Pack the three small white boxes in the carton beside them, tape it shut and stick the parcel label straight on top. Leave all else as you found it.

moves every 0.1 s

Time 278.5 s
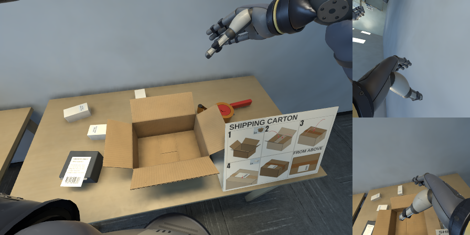C553 R517552346425566507517509598096t515488623i521606624m504606625r487607622l472604602e606568288 L389525392492455589404481482091t515506624i521400625m504400625r488400621l472401605e364565269 E512553

L477503508499494483500
L486503505499496489500
hold
hold
hold
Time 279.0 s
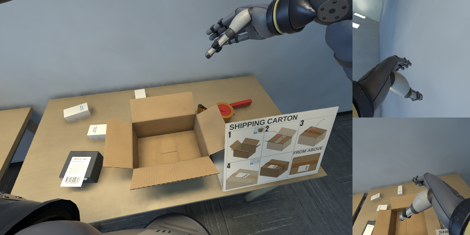C553 R517552346425566507517509598096t515488623i521606624m504606625r487607622l472604602e606568288 L383526393482458589403494477091t515506624i521400625m504400625r488400621l472402605e365569270 E512553

hold
L489503503499497493500t500499500i500501500l500499500
L478507507498494485500
L473511508498493481500
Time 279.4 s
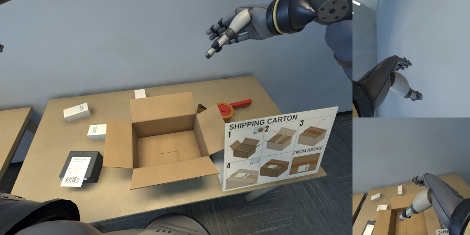C553 R517552346425566507517509598096t515488623i521606624m504606625r487607622l472604602e606568288 L377528395471463588404507472090t516505624i521401625m504400625r488400621l472401605e365571271 E512553

L473512508498493481500i500501500m500501500r500501500
L474514508497493482500
L474515507497493482500t499499500m500501500l500501500
L475517506497493482500m500501500
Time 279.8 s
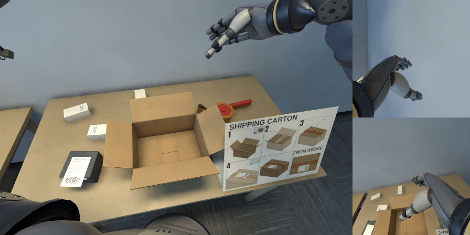C553 R517552346425566507517509598096t515488623i521606624m504606625r487607622l472604602e606568288 L365535398454477586413531462088t515505624i521402625m504401625r488401621l473402605e367576272 E512553

L476519506496493482500
L477521505496493482500
L478524505496494482500t500499500i500501500m500501500r500501500
L479527504495494482500l500500501
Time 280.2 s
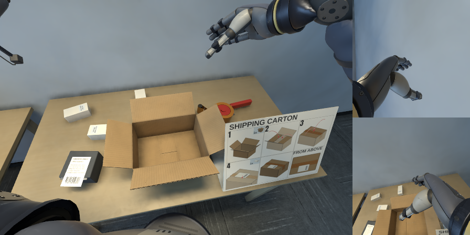C553 R517552346425566507517509598096t515488623i521606624m504606625r487607622l472604602e606568288 L354545401442496581428550452086t515504624i521403625m504402625r488401621l472402605e369580273 E512553

L480528504495493483500m500501500r500501500
L481530503495493482500
L481531503495493482500m500501500r500501500
L483531502494493483500
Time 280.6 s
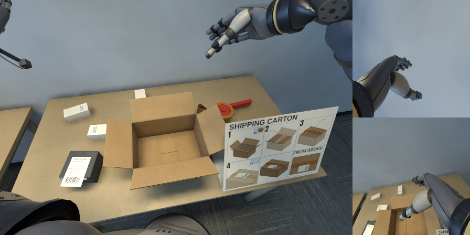C553 R517552346425566507517509598096t515488623i521606624m504606625r487607622l472604602e606568288 L346559402436518575449562441085t515503624i521403625m504403625r488402621l472402606e370584274 E512553

L485532502494494483500
L487534501494494482500
L489535500494494482500t500499500i500501500r500501500l500501500
L492536499493494483500
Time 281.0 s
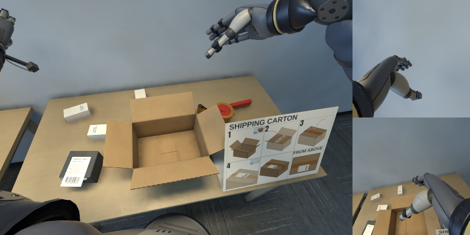C553 R517552346425566507517509598096t515488623i521606624m504606625r487607622l472604602e606568288 L340575402438542566472567431084t515503624i521404625m504403625r488403621l473403606e371585275 E512553

L494537498492494483500
L497539498492494483500l500502501
L499540497492494483500m500501500
L500540497492495483500
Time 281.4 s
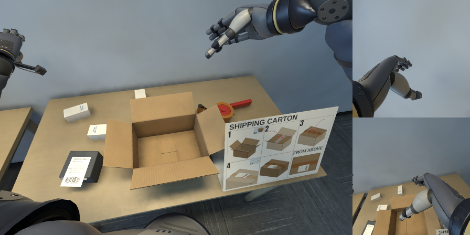C553 R517552346425566507517509598096t515488623i521606624m504606625r487607622l472604602e606568288 L339593400446564555495563422083t515502624i521404625m504404625r488403621l472405607e372587276 E512553

L501539496492495483500t500499500i500501500m500501500r500501500
L503540495492495483500
L505540495492495483500
L508538494492495483500
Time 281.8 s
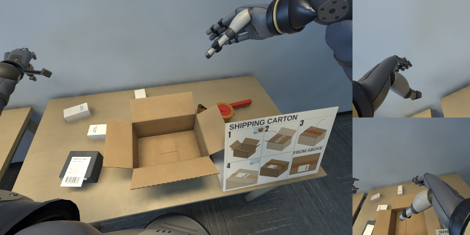C553 R517552346425566507517509598096t515488623i521606624m504606625r487607622l472604602e606568288 L341611398461582543516552416082t515501624i521405625m504404625r488404621l473405607e374589277 E512553

L511537493491496483500
L513537492491496483500
L516536492491497483500
L519536491490497483500
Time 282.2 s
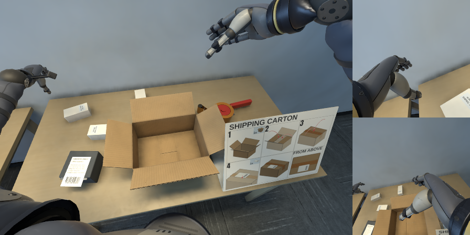C553 R517552346425566507517509598096t515488623i521606624m504606625r487607622l472604602e606568288 L349628394482594530532534412082t515501624i521405625m504404625r488404621l473405607e376591278 E512553

L521535490490497483500
L522535490490497483500e505506504
L521536490490497483500
L520535490490497483500
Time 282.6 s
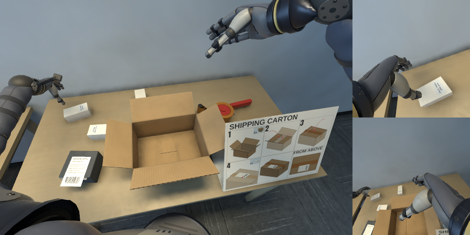C553 R517552346425566507517509598096t515488623i521606624m504606625r487607622l472604602e606567288 L358643389506599515542511410082t515501624i521405625m504404625r488404621l473405607e378594280 E512553

L520534490491497484500
L513521494494498490500
hold
hold
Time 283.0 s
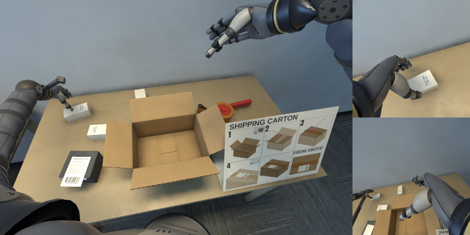C553 R517552346425566507517509598096t515488623i521606624m504606625r487607622l472604602e606567288 L364651387518598508545499411082t515501624i521405625m504404625r488404621l473405607e381597282 E512553

hold
hold
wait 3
L503514501
L506528501
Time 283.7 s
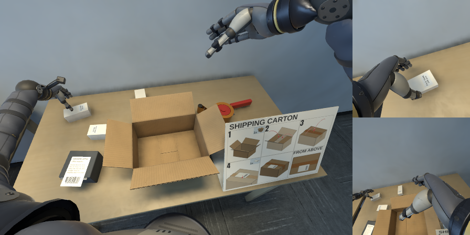C553 R517552346425566507517509598096t515488623i521606624m504606625r487607622l472604602e606567288 L364652387517598508545500411082t515501624i521405625m504404625r488404621l473405607e382597283 E512553

L507534501
L503530501t500494500i500505500m500504500r500505500l500505502
L502524500m500505500
L501518500t500494500i500505500m500505500r500505500
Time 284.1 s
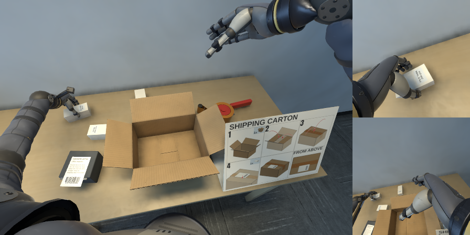C553 R517552346425566507517509598096t515488623i521606624m504606625r487607622l472604602e606567288 L366665387517598508544499410074t515497624i521409625m504408625r488408621l472409608e387602285 E512553

L500509500t500499500i500501500m500501500r500504500
L500503500t500492500i500504500m500502500
Lt501485500i500508500m500504500
Lt501478499i500511500m500506500r500504500l500503500
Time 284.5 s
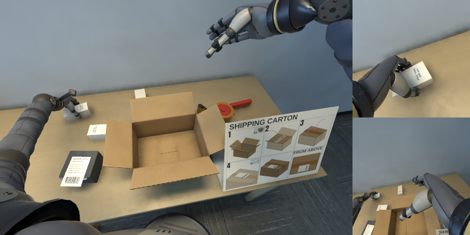C553 R517552346425566507517509598096t515488623i521606624m504606625r487607622l472604602e606567288 L365668387517598508545500410062t515489624i521414625m504411625r488412621l473410609e388602286 E512553

Lt502468494i500518499m500511499r500505500l500504500
Lt503465490i500522497m500512498r500507500l500506500
Li500523496l500504501
Lt502465488i499527495m500513498r500505500l500504501
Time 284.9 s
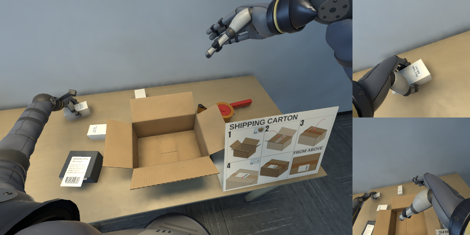C553 R517552346425566507517509598096t515488623i521606624m504606625r487607622l472604602e606567288 L366668387517598508545500411049t516481624i521417625m504416625r488416621l473416609e388602286 E512553

Lm500513498r500505500
Lt502464488l500501500
Lr500505500
hold
L500497499
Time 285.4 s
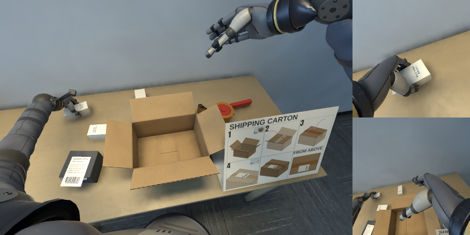C553 R517552346425566507517509598096t515488623i521606624m504606625r487607622l472604602e606567288 L366668387517598508545500410049t516482624i520418625m504418625r488418622l472417609e388602286 E512553

L500483499
L501466500
L503454499501501500500
L506450497500502500500t501463487m501511498l500501500
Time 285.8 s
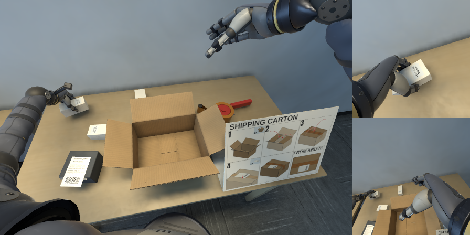C553 R517552346425566507517509598096t515488623i521606624m504606625r487607622l472604602e606567288 L366656387517598509544500410049t516482624i520418625m504418625r487418622l472417609e383599282 E512553

L508447496500503500500
L509445495500503500500
L511444494500503500500
L513445494499503499500t500464488l500502500e485476496
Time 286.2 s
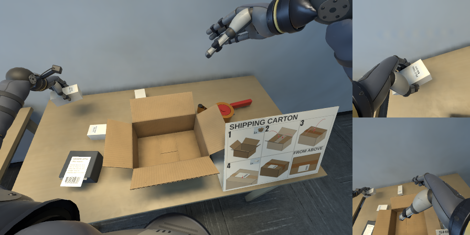C553 R517552346425566507517509598096t515488623i521606624m504606625r487607622l472604602e606567288 L370633385517598508541501409049t516482624i520418625m504418625r487418622l472417609e376592278 E512553

L516451492499503499500
L521458490500503500500
L529468486500503500500
L535478482500503499500
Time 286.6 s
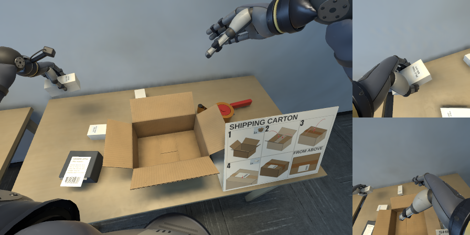C553 R517552346425566507517509598096t515488623i521606624m504606625r487607622l472604602e606567288 L379615381517598507537500407049t516482624i520418625m504418625r487418622l472418609e371584276 E512553

L542488478500503499500
L547494476499503500500
L550498475499503500500
L551499475
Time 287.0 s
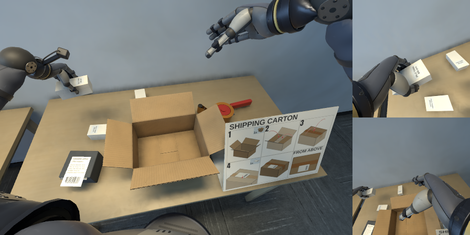C553 R517552346425566507517509598096t515488623i521606624m504606625r487607622l472604602e606567288 L399612371517598506533500406049t516482624i520418625m504418625r487418622l472418609e370584271 E512553

L551500475500503499500
L551500475
L551501474499503500500
L551499474499503500500
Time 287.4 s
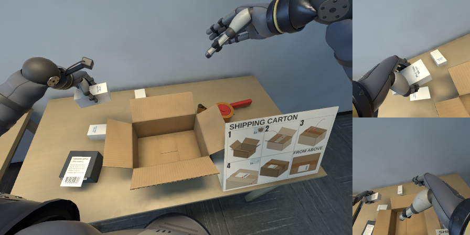C553 R517552346425566507517509598096t515488623i521606624m504606625r487607622l472604602e606567288 L420612360518598506530500405049t516482624i520418625m504418625r487418622l472418609e372588272 E512553

L551499475500503499500
L551499475500503499500
L551500475499503500500
L550500475499503500500
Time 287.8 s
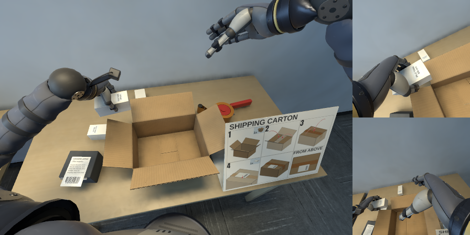C553 R517552346425566507517509598096t515488623i521606624m504606625r487607622l472604602e606567288 L442612349518598505526500404049t516482624i520418625m504418625r487418622l472418609e379596279 E512553

L550501475500503500500t499464488i501525495r501505499l500502500
L549504475500503500500
L545511477500503500500
L540520480499503499500
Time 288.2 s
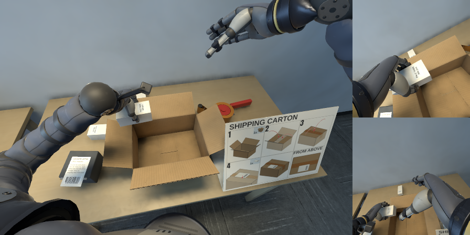C553 R517552346425566507517509598096t515488623i521606624m504606625r487607622l472604602e606567288 L463615339518598505522500403049t515482624i521419625m504418625r488418622l473417609e393606288 E512553

L534532483499504499500
L527539486t501463488i499523496l499504501
L515527491500502500500
L505509497
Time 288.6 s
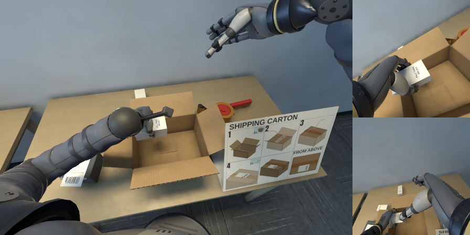C553 R517552346425566507517509598096t515488623i521606624m504606625r487607622l472604602e606567288 L475628333519598503518500402049t515482624i521419625m504418625r488418621l472418609e400614285 E512553

Ll500502500
L500499500
L500501499
L502509497500503500500
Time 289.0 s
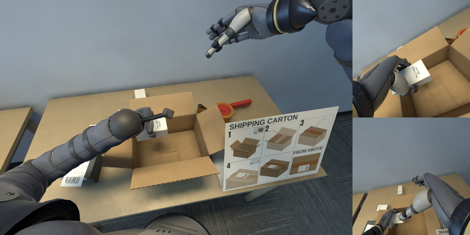C553 R517552346425566507517509598096t515488623i521606624m504606625r487607622l472604602e606567288 L475629333519598503518500402049t515482624i521419625m504418625r488418621l472417609e400614284 E512553

L504518495500505500500e492499491
L503527496e491500488
L501533498
L500536499
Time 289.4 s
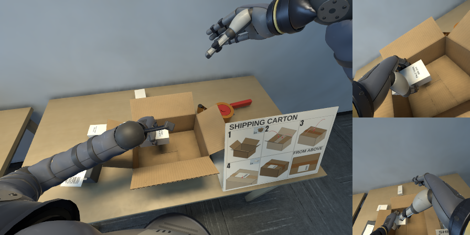C553 R517552346425566507517509598096t515488623i521606624m504606625r487607622l472604602e606568288 L476641332519598502514499401049t515482624i521419625m504418625r488418621l472417609e397615279 E512553

L499536500
L499536500
L500536499
L500534499
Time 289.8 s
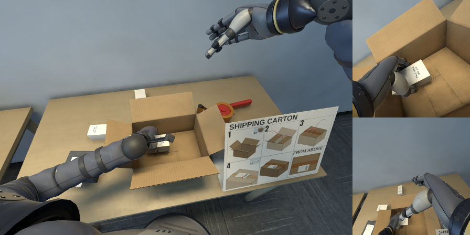C553 R517552346425566507517509598096t515488623i521606624m504606625r487607622l472604602e606568288 L476657332519598502514499401049t515482624i521419625m504418625r488418621l472417609e396617273 E512553

L500530500t502463488i500524496l500503500e500503494
L500522500
L500514500t501471493i500518498m500508499r500503500l500502500
L500507499500501500500t500490499i500506500m500503500r500501500l500501500
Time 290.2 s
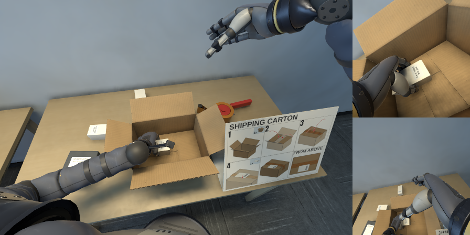C553 R517552346425566507517509598096t515488623i521606624m504606625r487607622l472604602e606567288 L476666332519598502514499401050t515483624i521418625m504418625r488418622l473418609e396618271 E512553

Lt500501500i500499500m500499500r500499500l500499500
Lt500501500i500498500m500498500r500498500l500497500
Lt500502500i500497500m500496500r500496500l500498500
Lt500503500i500496500m500496500r500495500l500496500
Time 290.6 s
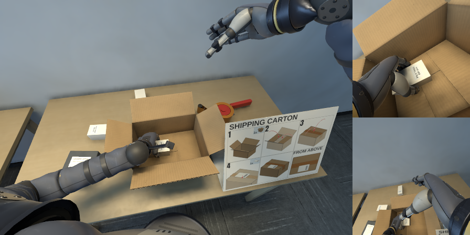C553 R517552346425566507517509598096t515488623i521606624m504606625r487607622l472604602e606567288 L476666331519598502513499401057t515487624i521415625m504415625r488415622l473415609e396618271 E512553

Lt500512500i500491500m500492500r500492500l500495500
Lt500510500i500493500m500495500r500496500l500497500
Lt500505500i500499500m500499500r499500500
Li500503500m500502500r500502500
Lr500501500
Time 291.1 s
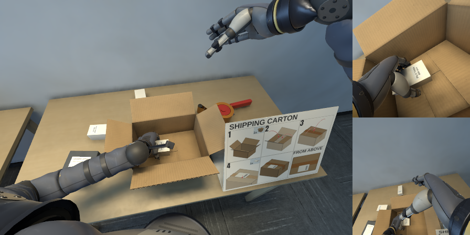C553 R517552346425566507517509598096t515488623i521606624m504606625r487607622l472604602e606567288 L476666332519598502513500401070t515495625i521411626m504411625r488411622l473411609e396618271 E512553

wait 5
L501500500
hold
hold
hold
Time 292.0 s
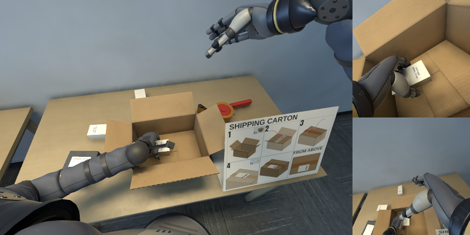C553 R517552346425566507517509598096t515488623i521606624m504606625r487607622l472604602e606567288 L476666332519598502513500401069t515495625i521411626m504411625r488411622l473411609e396618271 E512553

Le498496506
L501500500e493488518
Le491481526
Le491479528
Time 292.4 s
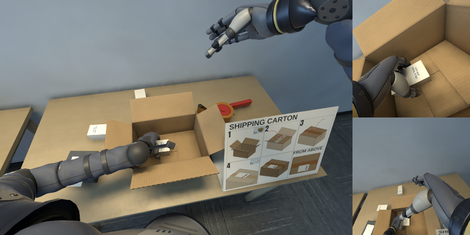C553 R517552346425566507517509598096t515488623i521606624m504606625r487607622l472604602e606568288 L476666332519598502513500401069t515495625i521411626m504411625r488411622l473411609e394614277 E512553

Le493479527
Le495479526
Le497479525
Le499479524
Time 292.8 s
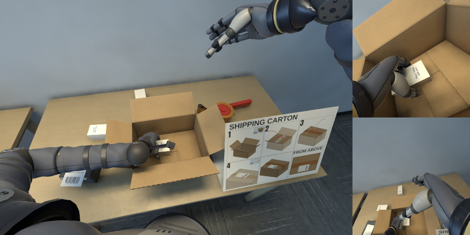C553 R517552346425566507517509598096t515488623i521606624m504606625r487607622l472604602e606567288 L476666332519598502513500401069t515495625i521411626m504411625r488411622l473411609e392605288 E512553

Le500479524
Le502479523
L500499500500500500500e503479523
Le505479522
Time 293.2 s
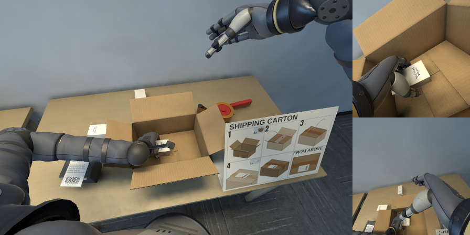C553 R517552346425566507517509598096t515488623i521606624m504606625r487607622l472604602e606567288 L476666332519598503513500401069t515495625i521411626m504411625r488411622l473411609e393596298 E512553

Le506481520
hold
hold
hold
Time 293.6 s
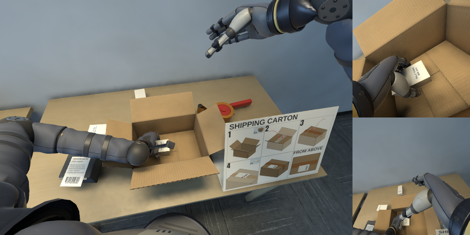C553 R517552346425566507517509598096t515488623i521606624m504606625r487607622l472604602e606567288 L476666332519598502513500401069t515495625i521411626m504411625r488411622l473411609e394591303 E512553

L500479499e497489504
L500458500e493480506
L500449501e491478505
L500450500e492479504
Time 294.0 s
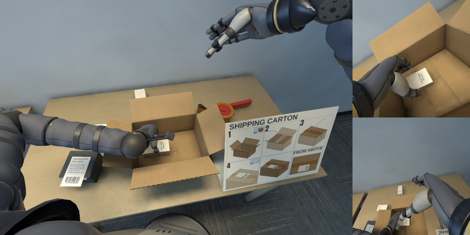C553 R517552346425566507517509598096t515488623i521606624m504606625r487607622l472604602e606567288 L476649332519598502513500401069t515495625i521411626m504411625r488411622l473411609e391585305 E512553

L498452501500499500500e494479504
L495455503500497500500e494480503
L489461506501493500500e492482501
L483468510501488499500t500501500i500499500m500499500r500499500l500499500
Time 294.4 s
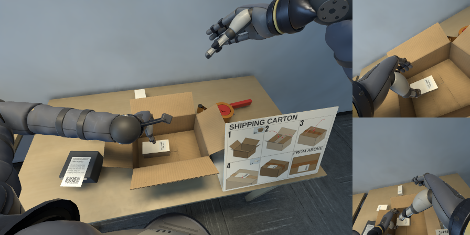C553 R517552346425566507517509598096t515488623i521606624m504606625r487607622l472604602e606568288 L473631334519598505521501402069t515495625i521411626m504411625r488411622l473411609e388576306 E512553

L477475514502484499500
L473480516502482499500l500499500
L471484517502481499500r500499500l500499500
L471487518502481499500t500501500i500499500m500499500l500498500
